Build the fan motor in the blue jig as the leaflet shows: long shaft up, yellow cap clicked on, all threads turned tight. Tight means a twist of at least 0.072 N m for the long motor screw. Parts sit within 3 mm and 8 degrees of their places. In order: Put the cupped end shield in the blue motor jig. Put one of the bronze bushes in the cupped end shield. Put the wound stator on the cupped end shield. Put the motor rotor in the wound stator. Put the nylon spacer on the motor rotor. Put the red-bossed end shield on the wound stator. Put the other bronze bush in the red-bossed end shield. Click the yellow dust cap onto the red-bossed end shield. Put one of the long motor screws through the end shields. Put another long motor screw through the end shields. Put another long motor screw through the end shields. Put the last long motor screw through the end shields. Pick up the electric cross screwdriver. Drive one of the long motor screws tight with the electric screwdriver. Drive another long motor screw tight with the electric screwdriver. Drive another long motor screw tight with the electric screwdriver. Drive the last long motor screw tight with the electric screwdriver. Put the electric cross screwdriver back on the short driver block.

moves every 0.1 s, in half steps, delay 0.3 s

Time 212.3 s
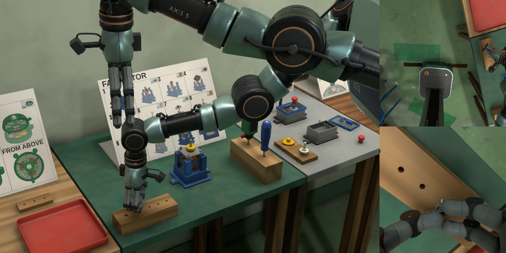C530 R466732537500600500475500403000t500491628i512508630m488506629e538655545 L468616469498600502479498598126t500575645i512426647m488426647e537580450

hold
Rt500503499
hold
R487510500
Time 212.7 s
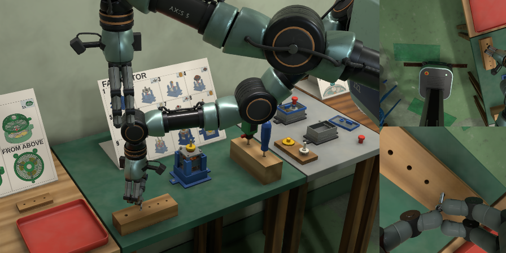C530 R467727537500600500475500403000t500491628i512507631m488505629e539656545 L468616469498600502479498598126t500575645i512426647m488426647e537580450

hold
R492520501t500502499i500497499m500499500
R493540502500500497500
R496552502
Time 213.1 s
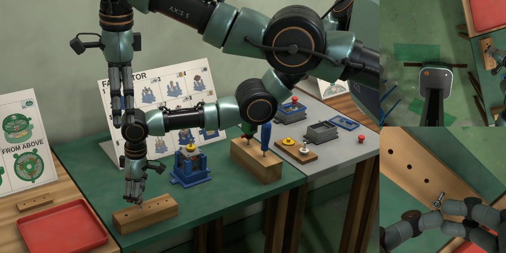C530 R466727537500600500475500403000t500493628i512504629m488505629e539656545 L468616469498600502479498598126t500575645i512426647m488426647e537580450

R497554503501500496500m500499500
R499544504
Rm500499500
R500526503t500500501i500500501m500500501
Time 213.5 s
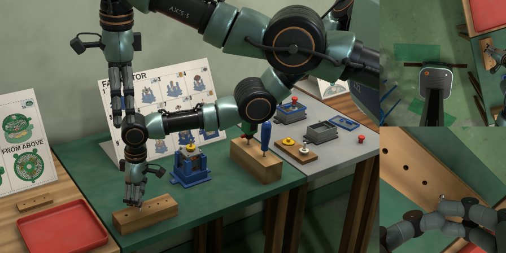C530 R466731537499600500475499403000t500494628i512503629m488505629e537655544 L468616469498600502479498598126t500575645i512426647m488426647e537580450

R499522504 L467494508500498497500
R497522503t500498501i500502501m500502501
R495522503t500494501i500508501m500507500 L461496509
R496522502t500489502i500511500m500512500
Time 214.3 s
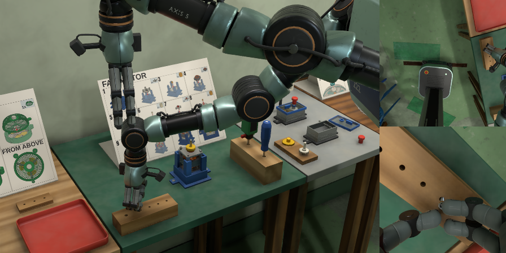C530 R466733537499600500475500403012t500484630i512513630m488514630e537654544 L469616469499600502478498598126t500575645i512426647m488426647e537581449

R497522503500500497500m500501500
L461494512
hold
hold
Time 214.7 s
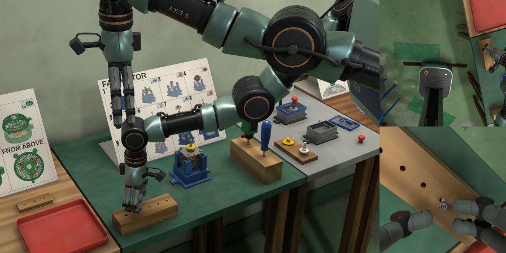C530 R466733537499600500475500403018t500481629i512517631m488517631e537654544 L469616468499600502478498598126t500575645i512426647m488426647e537581449

R496520502 L464494512
R496518502 L463494513
R496514502
R496504502 L461494512
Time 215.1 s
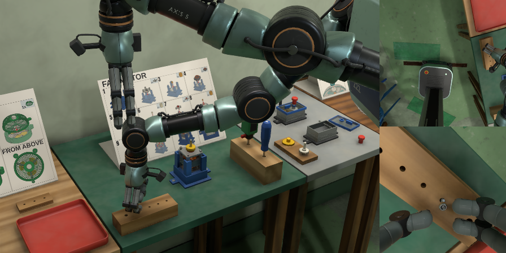C530 R466733537499600500475500403019t500481629i512518631m488517631e537655545 L469616468499600502478498598126t500575645i512426647m488426647e537581449

R493488502
R492480501 L464492512
R490478499
R490488499 L463494510
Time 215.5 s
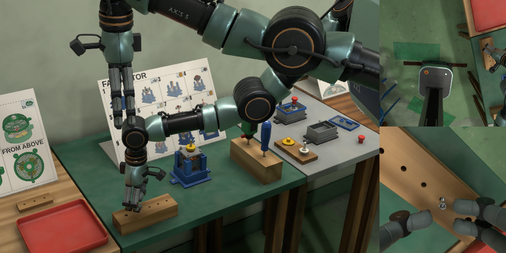C530 R466731537500600500475500403019t500481629i512518631m488517631e538655545 L469617469499600502478498598126t500575645i512426647m488426647e537580449

R489498501
L461494512
hold
L464494512
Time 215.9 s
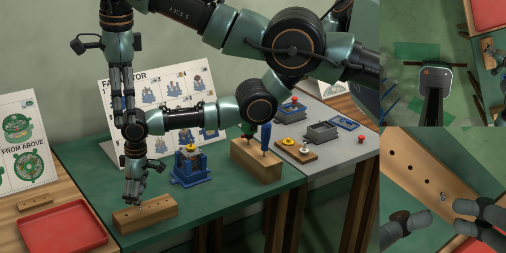C530 R467726537501600500475500403019t500481629i512518631m488517631e539656545 L469616468499600502478498598126t500575645i512426647m488426647e537580449

hold
L463494510
hold
hold
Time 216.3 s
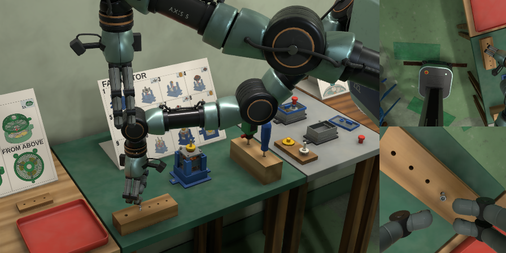C530 R467725537501600500475500403019t500481629i512518631m488517631e539656545 L469616469499600502478498598126t500575645i512426647m488426647e537581449

R489522501 L461494512
R492536501
R493550502500502497500 L464494512
R496558502
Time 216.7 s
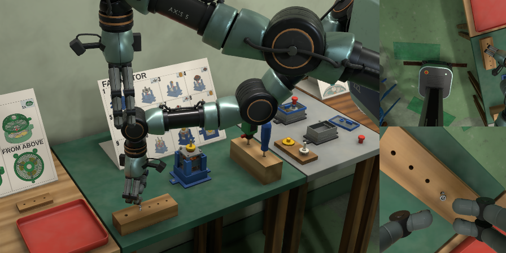C530 R467726537500600500475500403019t500481629i512518631m488517631e539656545 L469616468499600502478498598126t500575645i512426647m488426647e537580449

R496554502
R502550501 L463496510
R503540503501500493500 L467500511
L463494513
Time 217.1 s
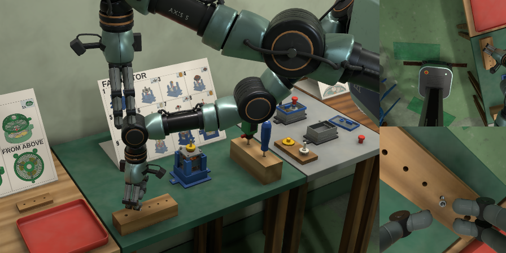C530 R466732537499600500474500403019t500481629i512518631m488517631e537654544 L468616468498600502478498598126t500575645i512426647m488426647e537581449

L464494512
L461494512
hold
hold
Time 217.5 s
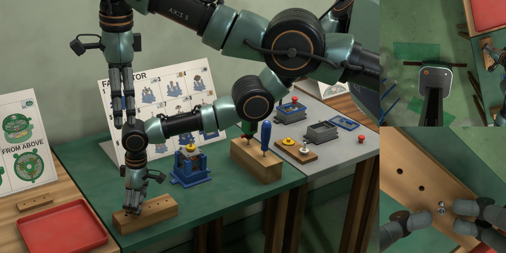C530 R466734536500600500475500403019t500481629i512518631m488517631e536653544 L469616468499600502478498598126t500575645i512426647m488426647e537580449

L465496510
L464492512
L464494512
hold
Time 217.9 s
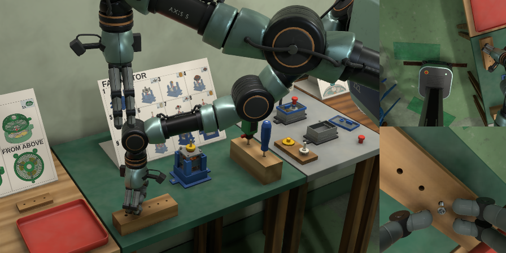C530 R466734537500600500475500403019t500481629i512518631m488517631e536654544 L469616469499600502478498598126t500575645i512426647m488426647e537581449

L463496510
hold
L461494512
hold
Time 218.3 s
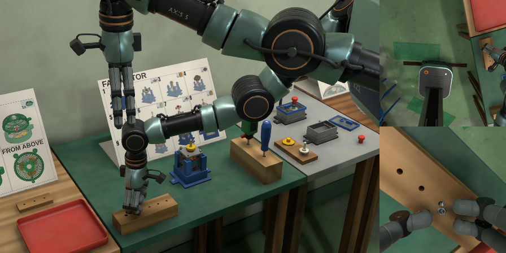C530 R466734536500600500475500403019t500481629i512518631m488517631e536654544 L469616469499600502478498598126t500575645i512426647m488426647e537580449

L464494512
hold
L463494510
hold
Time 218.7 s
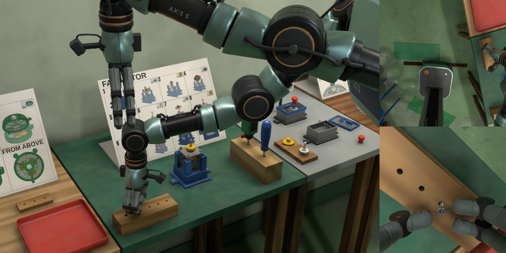C530 R466734536500600500475500403019t500481629i512518631m488517631e536654544 L469616469499600502478498598126t500575645i512426647m488426647e537581449

hold
Rt500505500i500496500m500495500 L461494512
R499528504i500495500
Rt500505500i500495500m500495500 L464494512
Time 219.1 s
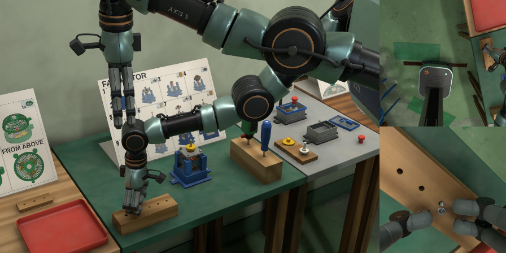C530 R466734536500600500475500403019t500481629i512518631m488517631e536654544 L469616468499600502478498598126t500575645i512426647m488426647e537580449

Rt500503501i500495500m500494500
Rt500503501i500495500m500495500
Rt500503500i500495500m500494500 L463494510
Rt500504500i500495500m500494500
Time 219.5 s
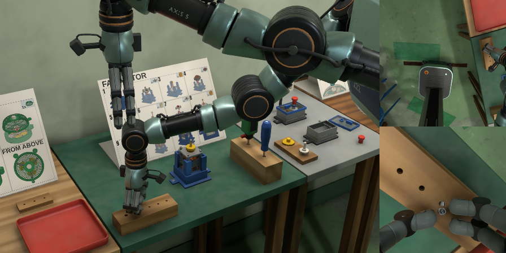C530 R466734537500600500475500403009t500486629i512513631m488513631e536653544 L469616468499600502478498598126t500575645i512426647m488426647e537581449

Rt500500499i500499499m500499499 L463494513
Rt500501498i500498498m500500498
Rt500503497i500497497m500499498
R500524503i500497498 L463494510
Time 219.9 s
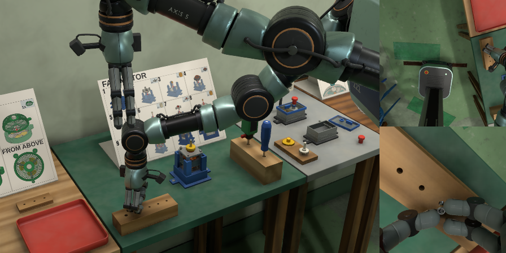C530 R466734537500600500475500403001t500489630i512509631m488506631e536653544 L469616468499600502478498598126t500575645i512426647m488426647e537580449

R497506503501500496500i500497499 L463494510
R494488500
R492476501500500497500m500499500
R492478501i500496499 L461494512
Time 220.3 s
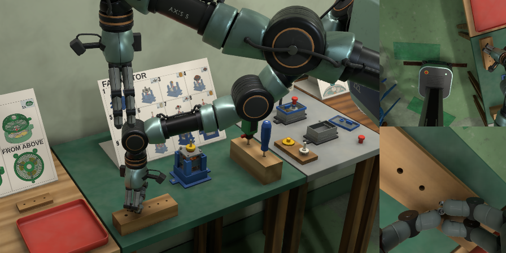C530 R466734537500600500475500403000t500490629i512508630m488505629e537654544 L469616469499600502478498598126t500575645i512426647m488426647e537580449

R490490502t500502500i500497499
R486502501500500500500 L467502511498500496500
Ri500497498 L467500511
L454478514500500506500
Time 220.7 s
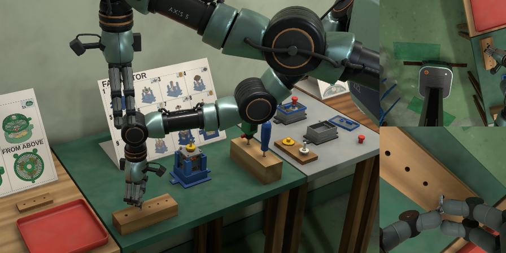C530 R467727537501600500475500403000t500490629i512508631m488504629e539656545 L469616468499600502478498598126t500575645i512426647m488426647e537580449

L456486512500502503500
L465498510
L465500510
Rt500501500i500497499m500500501
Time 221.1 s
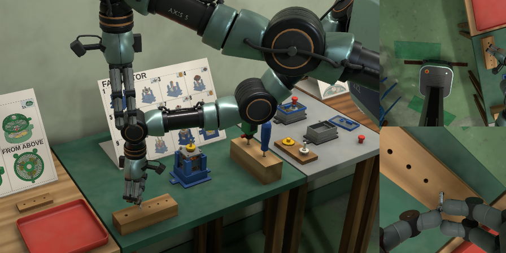C530 R466727537500600500475500403000t500490629i512508631m488504629e539656545 L468615469497600502478497598126t500575645i512426647m488426647e537580449

L464494512
hold
hold
hold
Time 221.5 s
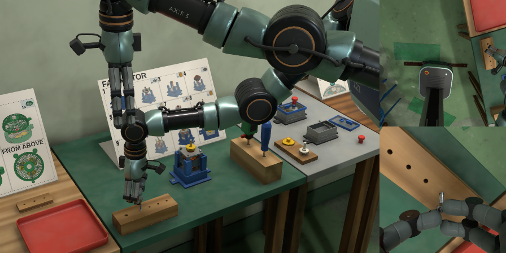C530 R466727537500600500475500403000t500490630i512508631m488504630e539656545 L468616468499600502479498598126t500575645i512426647m488426647e537581449

R493530502
R496548502500500497500
R497556503
R497554503500500494500
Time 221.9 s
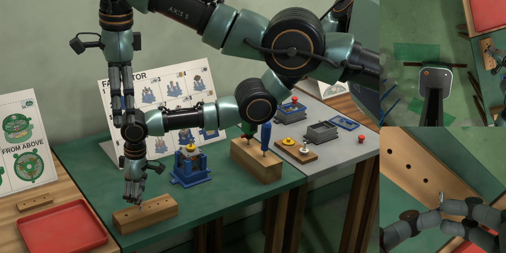C530 R466727537500600500475500403000t500490630i512507631m488504630e538656545 L468616469498600502479498598126t500575645i512426647m488426647e537581449

R500544503
hold
R503528503
R503528503
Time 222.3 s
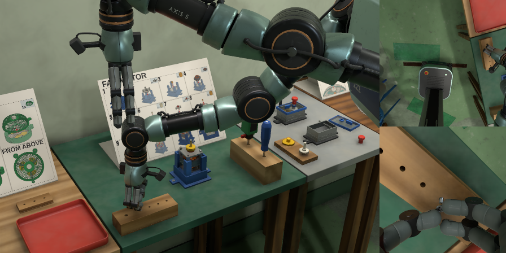C530 R466733537499600500475499403000t500490630i512507631m488504630e536654544 L468616469498600502479498598126t500575645i512426647m488426647e537581449

Ri500498499
Rt500501500i500499500
Rt500499500i500501500m500501500
Rt500497500i500502500m500503500
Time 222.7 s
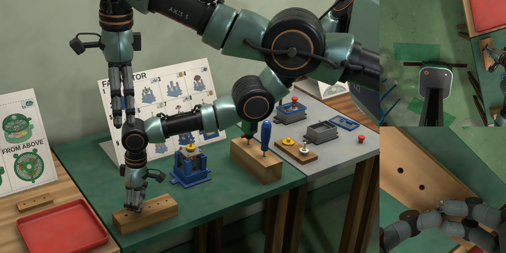C530 R467734537500600500475500403000t500490630i512507631m488504630e537654544 L469616468498600502479498598126t500575645i512426647m488426647e537581449

Rt500496500i500504500m500504500
Rt500495500i500505500m500505500
R499524504t500494500i500507500m500510500
Rt500496500
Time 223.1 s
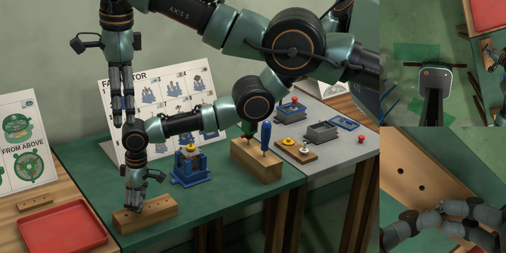C530 R466734536500600500475500403003t500487630i512509631m488507630e537654544 L468616469498600502479498598126t500575645i512426647m488426647e537581449

hold
Rm500503501
hold
hold
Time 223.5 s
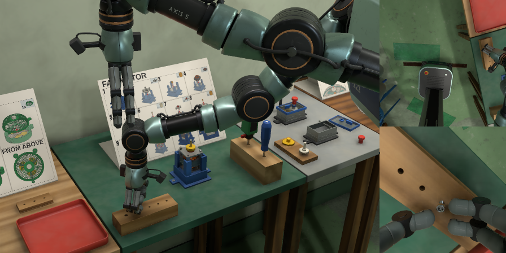C530 R467734537500600500475500403016t500482630i512515631m488515630e537654544 L468616469498600502479498598126t500575645i512426647m488426647e537581449

R500526503
R500528503
hold
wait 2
Rt500505500i500495500m500496500
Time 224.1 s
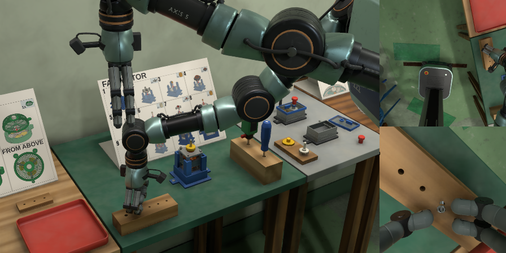C530 R467734537500600500475500403017t500482630i512516631m488517631e537654544 L468616469498600502479498598126t500575645i512426647m488426647e537581449

Rt500506500m500495500
R500524503i500494500m500495500
Rt500504500i500494500m500495500
Rt500503500i500494500m500495500
R499524504501502496500t500503500i500494500m500495500
Rt500498500i500500499m500495500
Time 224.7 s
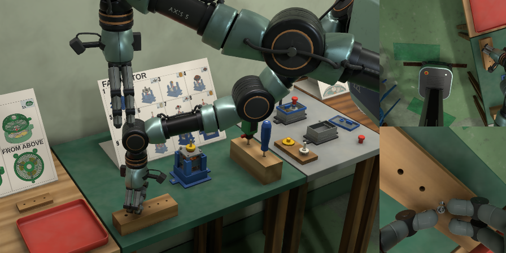C530 R467734537500600500475500403007t500487630i512511631m488512631e537654544 L468616469498600502479498598126t500575645i512426647m488426647e537581449

Rt500501499i500498498m500499499
Rt500503497i500496497m500499498
Rt500504497
R497522503t500504498i500495498m500499499
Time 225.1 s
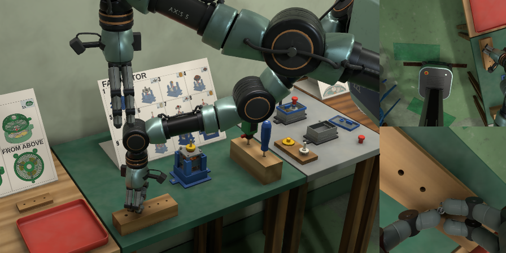C530 R467734537500600500474500403002t500488630i512509631m488506631e537655544 L468616468498600502479498598126t500575645i512426647m488426647e537581449

R496504502
R493484502500500497500
R492476501m500499500
R489476501
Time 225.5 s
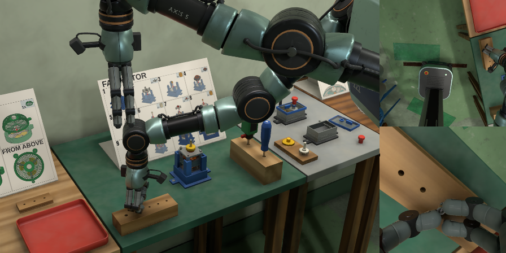C530 R467733537500600500474500403000t500490629i512508631m488506629e537655544 L468616469498600502479498598126t500575645i512426647m488426647e537581449

R487486500500500500500
hold
Rt500502499
R486508501t500501500i500497499m500501501
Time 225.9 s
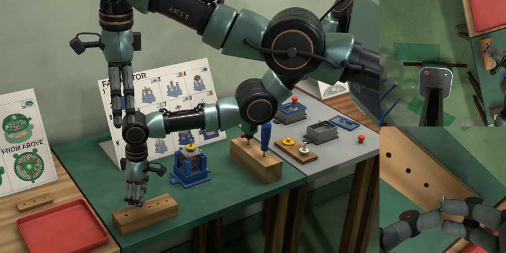C530 R467727537501600500474500403000t500490629i512508631m488505629e539657545 L468616469498600502479498598126t500575645i512426647m488426647e537581449

hold
hold
R489508501
R487508500
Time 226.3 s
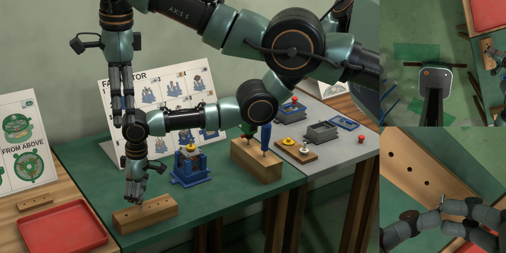C530 R467727537500600500475500403000t500490629i512507631m488505629e539656545 L468616469498600502479498598126t500575645i512426647m488426647e537581449

hold
R487510500
hold
hold
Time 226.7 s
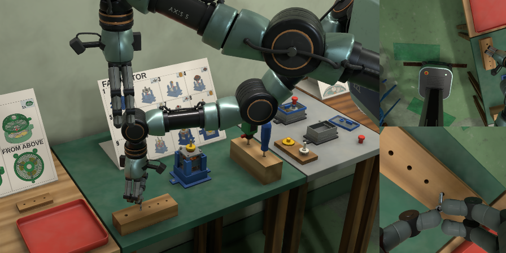C530 R466726537500600500475500403000t500490630i512507631m488506630e539656545 L468616469498600502479498598126t500575645i512426647m488426647e537581449

hold
R493522502
R495534503500500497500
R495544503
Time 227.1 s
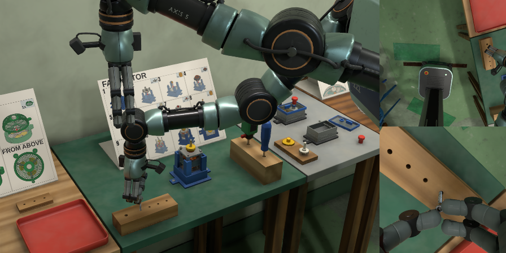C530 R466726536500600500475500403000t500490630i512507631m488506630e539656545 L468616469498600502479498598126t500575645i512426647m488426647e537581449

R495548503
R499548504501500496500
R502546504
R502538504
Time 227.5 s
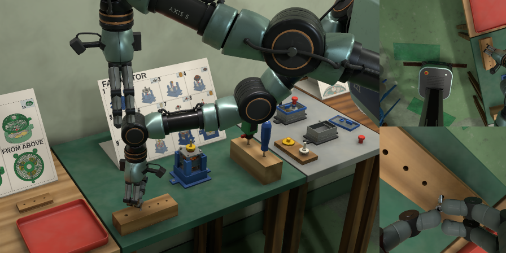C530 R466731537499600500475500403000t500490630i512507631m488506630e538655545 L468616469498600502479498598126t500575645i512426647m488426647e537581449

hold
hold
hold
Rt500501499i500499499
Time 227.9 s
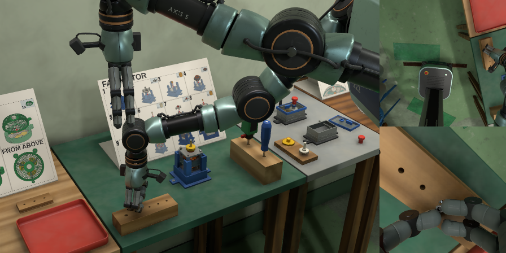C530 R466734537499600500475500403000t500490630i512507631m488506630e537654544 L468616468498600502479498598126t500575645i512426647m488426647e537581449

R500524503t500500501i500499500
Rt500498500i500501500m500502500
Rt500497500i500503500m500503500
Rt500495500i500504500m500505500
Rt500492500i500509499m500508500
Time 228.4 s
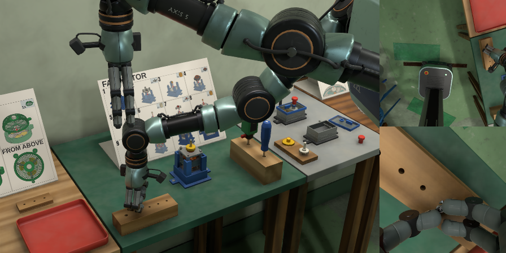C530 R467734537500600500475500403000t500489630i512508631m488506630e537654544 L468616468498600502479498598126t500575645i512426647m488426647e537581449

Rt500495500i500507500m500507501
Rt500498500m500505501
Ri500501500
hold
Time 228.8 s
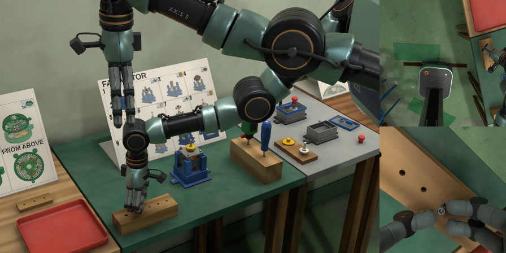C530 R467734537500600500475500403015t500482630i512515631m488513630e537655544 L468616469498600502479498598126t500575645i512426647m488426647e537581449

Rm500501500
R497524503
R497526503
R499526502
R499526502
hold
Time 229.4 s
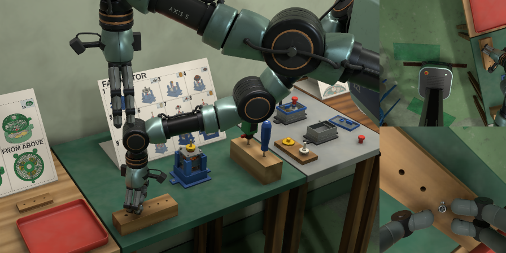C530 R467734537500600500475500403016t500482630i512516631m488516631e537654544 L468616469498600502479498598126t500575645i512426647m488426647e537581449

hold
hold
Rt500505500i500495500m500495500
R500522503
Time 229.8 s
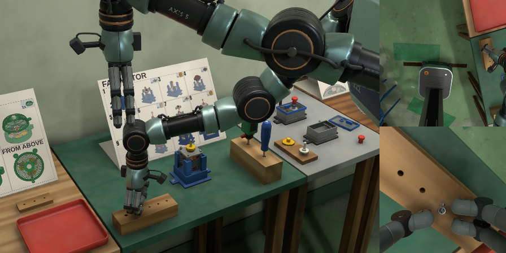C530 R467734537500600500475500403016t500483630i512516631m488516631e537654544 L468616469498600502479498598126t500575645i512426647m488426647e537581449

R500520503t500505500i500495500m500495500
R497516503t500504500i500495500m500495500
R493510502t500503500i500495500m500495500
R493506502t500503500i500495500m500495500
R493502502500500497500i500498500m500495500
R493498502t500501498i500498498m500499499
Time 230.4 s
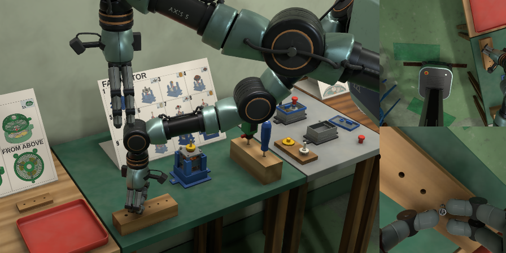C530 R467734537500600500475500403004t500489630i512510631m488510631e538655544 L468616469498600502479498598126t500575645i512426647m488426647e537581449

R490492502t500503497i500496497m500499498
R489490501
R489492501500500500500t500505497i500495497m500498499
R489494501m500499500
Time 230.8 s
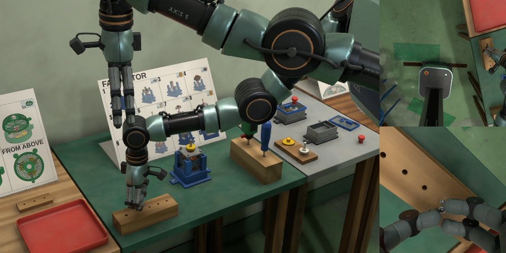C530 R467730537500600500475500403001t500489630i512509632m488505630e539656545 L468616469498600502479498598126t500575645i512426647m488426647e537581449

R489500501
Rt500504498
hold
hold
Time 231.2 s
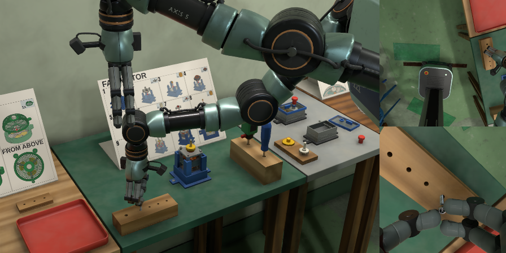C530 R467727537500600500475500403000t500490630i512509631m488504629e540657545 L468616469498600502479498598126t500575645i512426647m488426647e537581449

R489500501
R489490501
R490488502
R490492502
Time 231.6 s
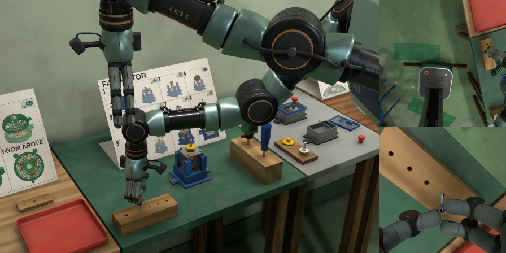C530 R467726537500600500475500403000t500490630i512509631m488504629e539657545 L468616469498600502479498598126t500575645i512426647m488426647e537581449

R489498501
hold
hold
hold
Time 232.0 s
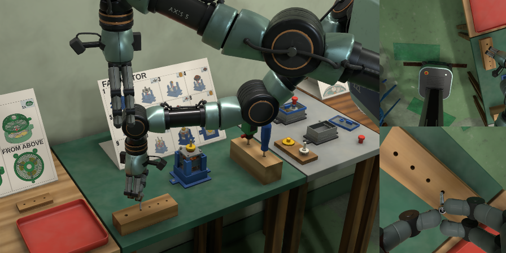C530 R467723537500600500475500403000t500490630i512509631m488504629e540657545 L468616469498600502479498598126t500575645i512426647m488426647e537581449

R489502501 L465494510
R489490501e533514507 L465482510e496508507
R490480502e533498507 L464468512e498488509
R492478501e533494507 L461462512e499478507
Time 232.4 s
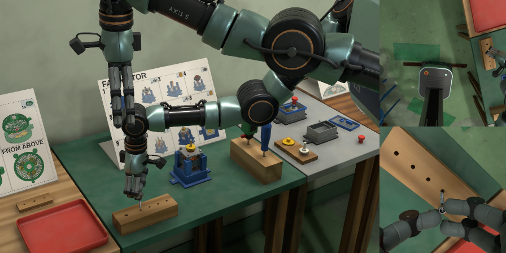C530 R467722537500600500475500403000t500490630i512509631m488504629e540657545 L468616468498600502479498598126t500575645i512426647m488426647e537581449

R492490501e535506506 L463474513e496506507
L464488512
L458492512
L463494510
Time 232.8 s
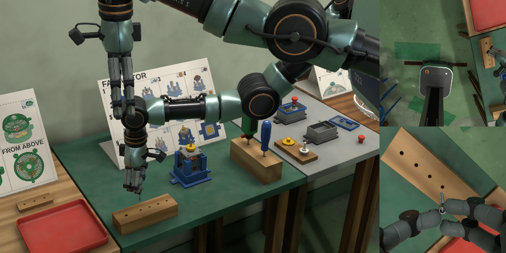C530 R467717537500600500475500403000t500490630i512509631m488504629e540652545 L469611469499600502479498598126t500575645i512426647m488426647e537575449

L467498511
L461494512
R495502509500496500500 L472506508498500493500
R505494522500492500500 L467502511498500496500
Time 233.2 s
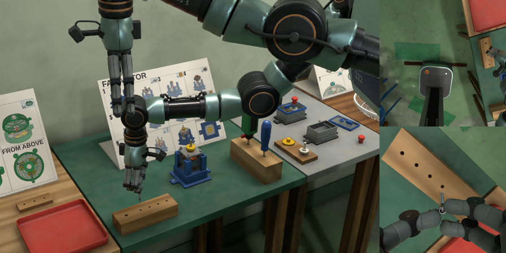C530 R467717537500600500475500403000t500490630i512509631m488504629e540651545 L468610469497600502479497598126t500575645i512426647m488426647e537576449

R518484541500484500500
R529474559498474499500
R540470570500468497500 L466496513
R546466581501464498500 L461494512
